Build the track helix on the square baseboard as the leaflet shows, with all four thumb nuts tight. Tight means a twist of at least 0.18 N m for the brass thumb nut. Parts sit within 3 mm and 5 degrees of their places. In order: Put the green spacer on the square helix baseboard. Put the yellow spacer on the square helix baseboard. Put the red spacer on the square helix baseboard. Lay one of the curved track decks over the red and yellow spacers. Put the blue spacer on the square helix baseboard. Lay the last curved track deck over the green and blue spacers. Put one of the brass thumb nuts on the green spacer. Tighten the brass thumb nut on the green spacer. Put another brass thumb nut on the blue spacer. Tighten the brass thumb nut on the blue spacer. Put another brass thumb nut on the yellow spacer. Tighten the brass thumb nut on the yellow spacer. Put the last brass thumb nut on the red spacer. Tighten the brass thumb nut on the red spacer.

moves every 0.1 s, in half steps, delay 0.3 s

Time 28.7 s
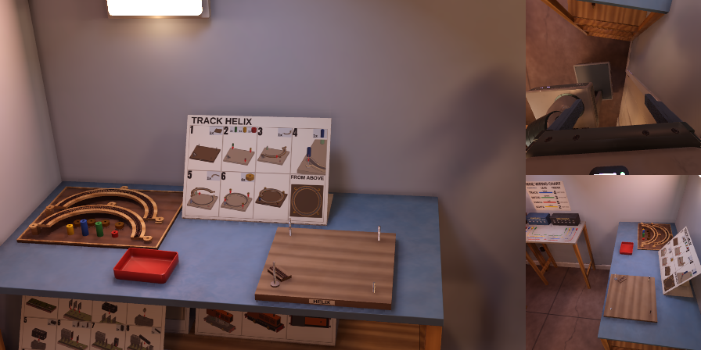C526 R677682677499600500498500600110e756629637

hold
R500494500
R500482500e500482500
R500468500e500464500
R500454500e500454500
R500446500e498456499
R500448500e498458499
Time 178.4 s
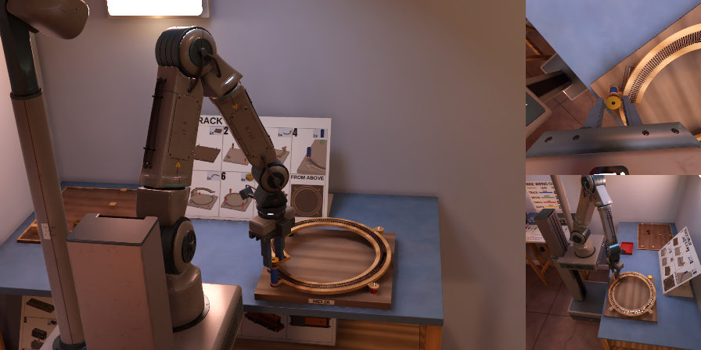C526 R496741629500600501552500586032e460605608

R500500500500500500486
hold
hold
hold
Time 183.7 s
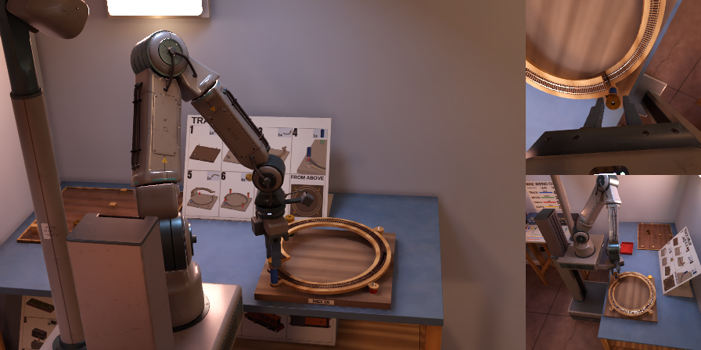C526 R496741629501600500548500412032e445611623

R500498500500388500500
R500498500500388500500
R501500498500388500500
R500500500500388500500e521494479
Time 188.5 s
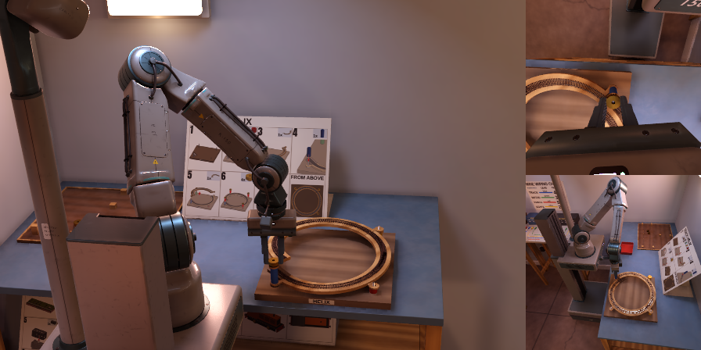C526 R496742629499600500403500525023e429628642

R498500499500498500514
R498500499500498500509
hold
hold
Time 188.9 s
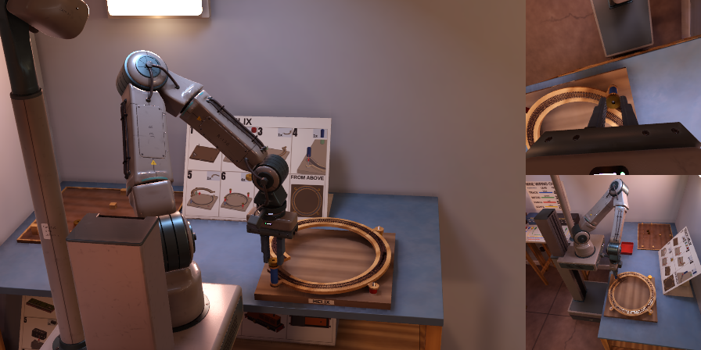C526 R496742629499600500406500535023e429629643

R500500500500494500500
R500500500500458500500
R501498498500416500500
R501498498500398500500e522466469
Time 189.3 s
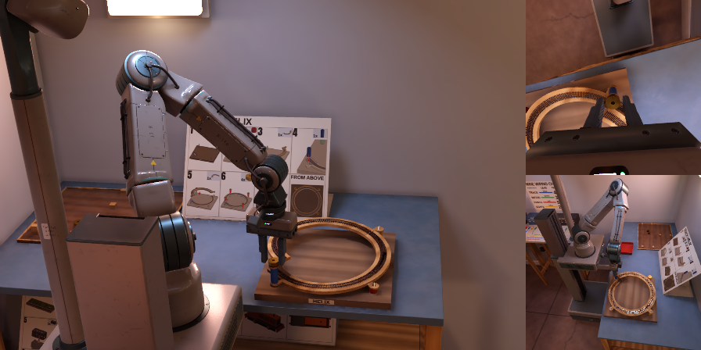C526 R496742629500600500406500534032e429628642

R501500498500394500500
R500500500500394500500
R500500500500394500500
R500500500500394500500e530472465
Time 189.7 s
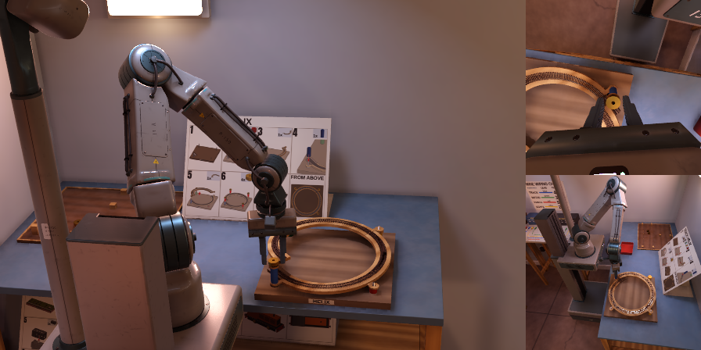C526 R496742628500600499403500476032e434621636

R500500500500394500500
R500500500500394500500
R501500498500394503500
R500498500499394502500
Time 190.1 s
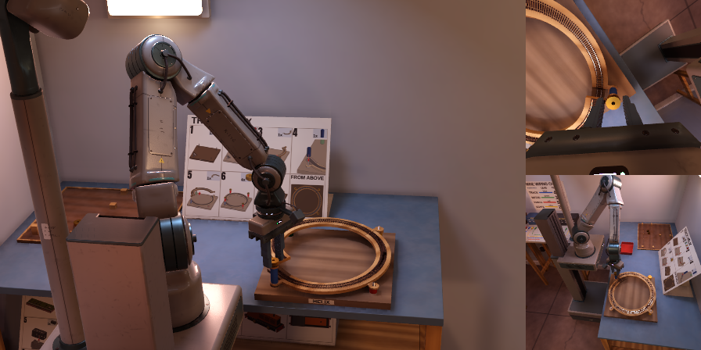C526 R496742629501600499449500414032e441614628

R502498501500394500500e526484467
R500500500502396501500
R500500500502396501500
R500500500500394500500
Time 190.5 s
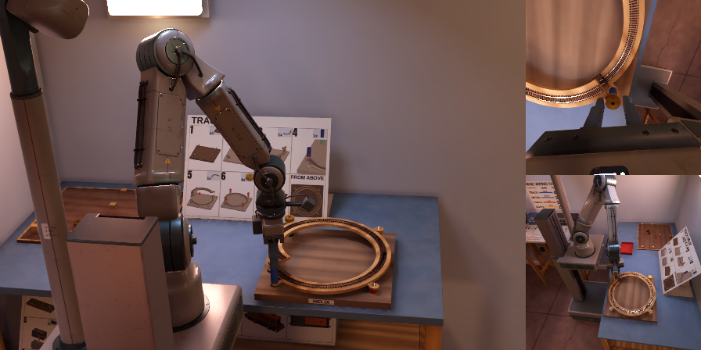C526 R496742629501600499525499403032e448610620

R500500500500394500500
R500500500500394500500
R500500500500394500500e520494480
R500500500502396501500
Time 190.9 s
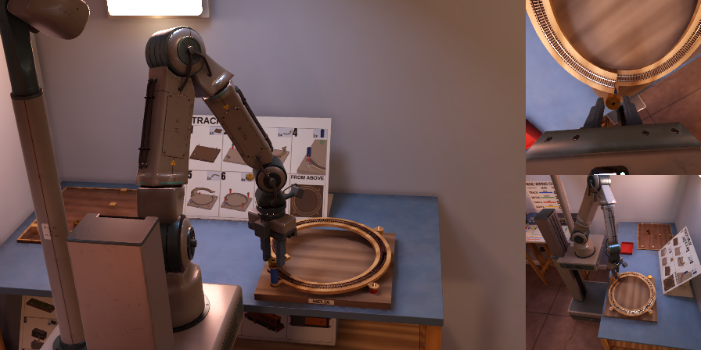C526 R496742629501600500586500449032e454607614

R500500500502396501500
R501500498500394500500
R500498500500394500500
R499500502500394500500
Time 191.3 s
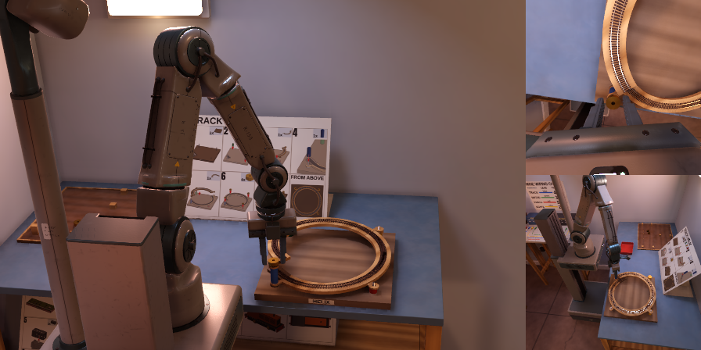C526 R496742629500600501597500525032e459606609

R500500500500396500500e514498483
R501500498502396501500
R500500500502394501500
R501500498500394500500
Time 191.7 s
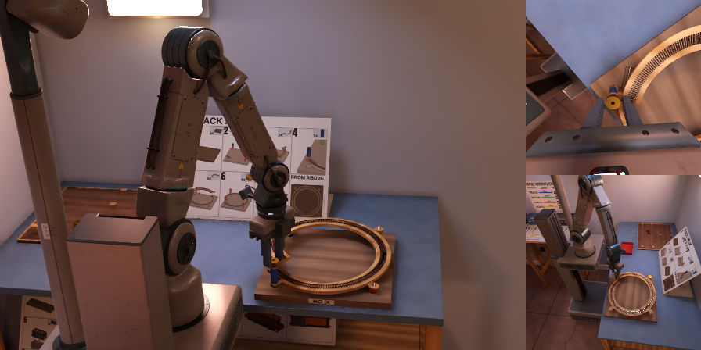C526 R496742629500600500550500586032e463605605

R500500500500402500500
R500500500500438500500
hold
hold
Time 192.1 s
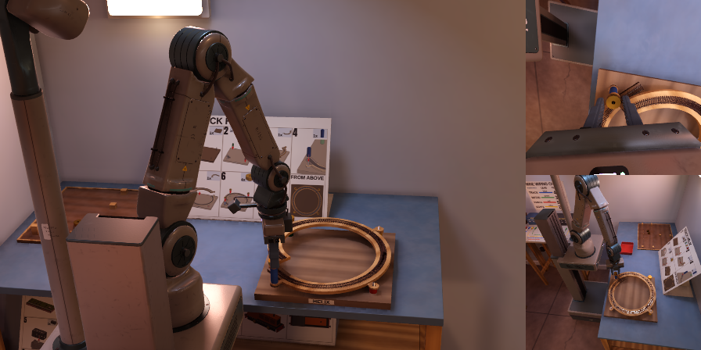C526 R496742628500600500475500597032e467605601

R498498499502500501486
hold
R500500500
hold
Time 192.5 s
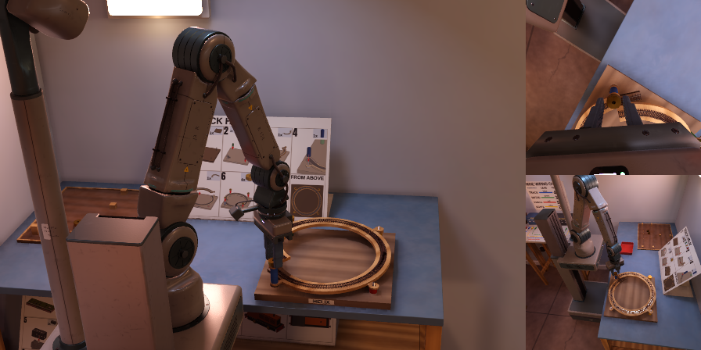C526 R496742629500600500458500591032e468605600

R500500500500508500500
R500500500500544500500e501500498
R500500500498584499500
R500500500498602499500
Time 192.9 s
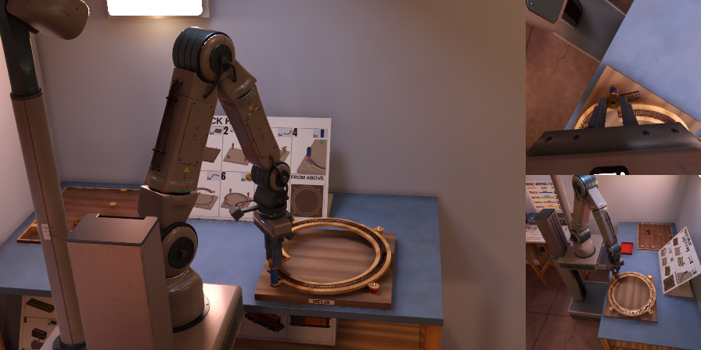C526 R496742629499600500459499591023e468605600

R500500500498606499500
R500500500500606500500
R499500502500606500500
R499500502500606500500
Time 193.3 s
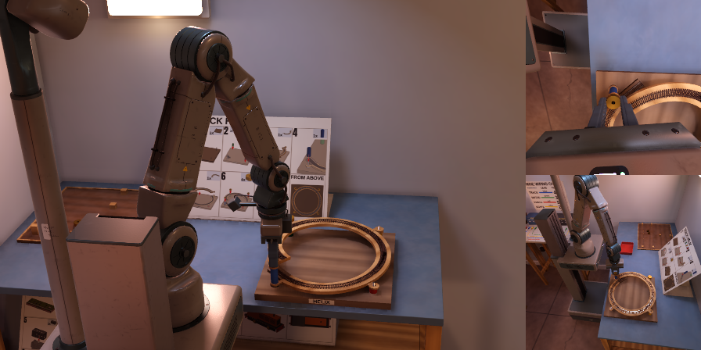C526 R496742628500600501527499596023e465605602

R499500502500606500500
R500500503499606502500
R500500503499606502500
R500500503500606500500
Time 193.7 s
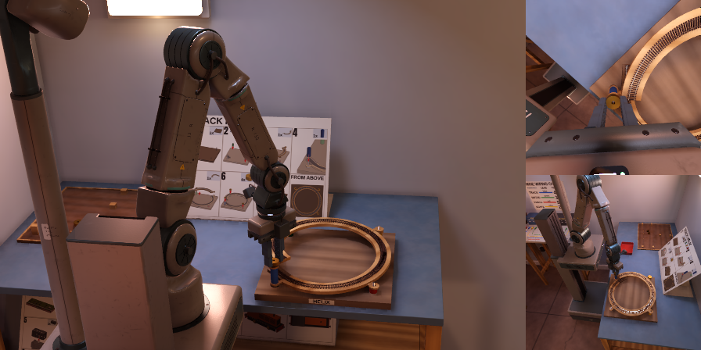C526 R496742628500600501587499549023e462605605

R500500503500606500500e475506526
R502500501498604499500
R502500501498604499500
R502500501500606500500
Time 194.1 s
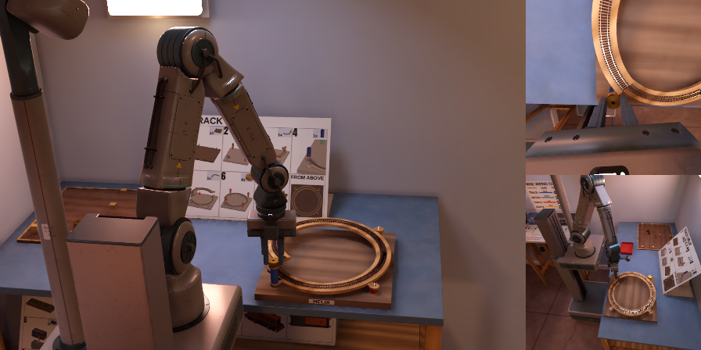C526 R496742628500600501596500473023e458606610

R502500501500606500500
R502500501498606499500
R502500501498606499500e469514536
R502500501498606499500
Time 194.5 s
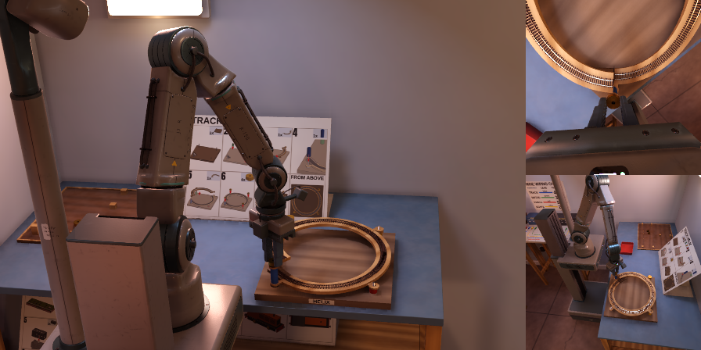C526 R496742628500600500549500413023e453608615

R502500501498606499500
R502500501498606499500
R502500501498606499500
R500500500498606499500e463528542
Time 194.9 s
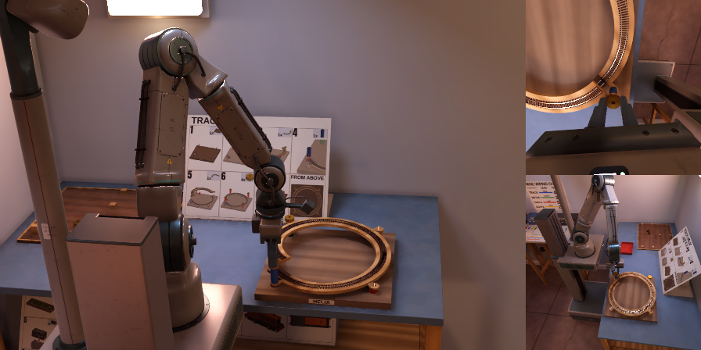C526 R496742628500600500473500404023e446611622

R500500500498606499500
R500500500498604499500
R501500498498604499500
R501500498500606500500e466538539
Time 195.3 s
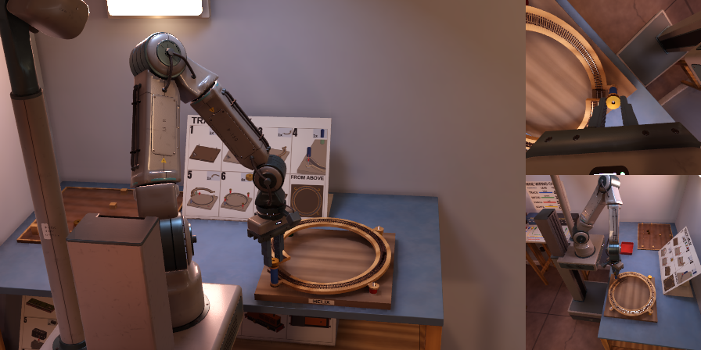C526 R496742629500600499413500451023e439616630

R500500500500600500500
R500500500498564499500
R500500497498526499500
R500500497
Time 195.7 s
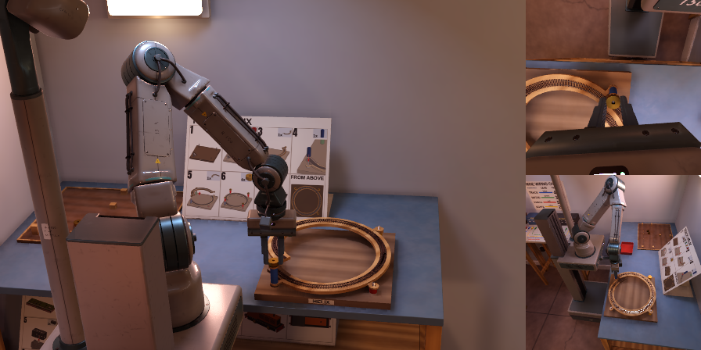C526 R496742629499600500403499524024e432624638

hold
R498500499499500502515
R498500499499500502512
hold
